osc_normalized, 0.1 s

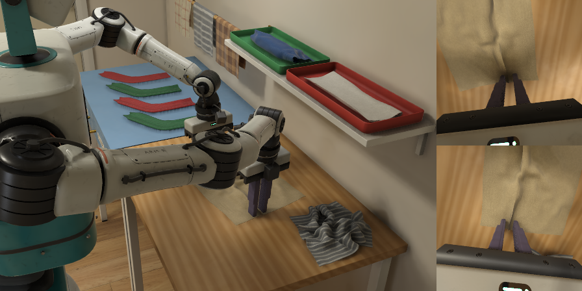R 542 74 794, -1 9 -100, 98 20 1, 20. L 495 286 794, 2 -7 -100, -98 -20 0, 20. Base. Camera 86 -823 1554, 31 81 -50, 93 -36 0

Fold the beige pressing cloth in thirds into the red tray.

[-0.006, 0.000, 0.000, -0.002, -0.004, 0.000, 0.75, -0.008, -0.001, 0.000, 0.000, 0.000, 0.000, 0.75, 0.000, 0.000, 0.000]
